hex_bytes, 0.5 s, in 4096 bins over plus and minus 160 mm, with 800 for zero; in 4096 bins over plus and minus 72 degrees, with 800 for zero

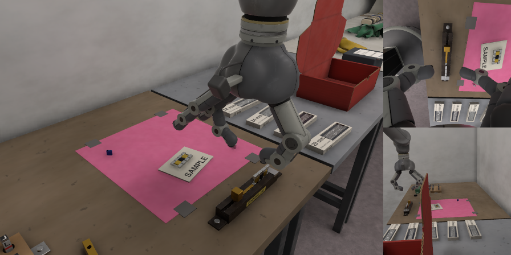R 89 270 400, -2 100 1, -72 -2 69, 45, tips 0 -36 158, 30 125 157, 0 33 160, -30 122 159. Base. Camera 379, 0 49 87, 100 0 0

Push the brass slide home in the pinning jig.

76D7FF7B980A7FC7FFB41800800800800800800800800800800800800800800800
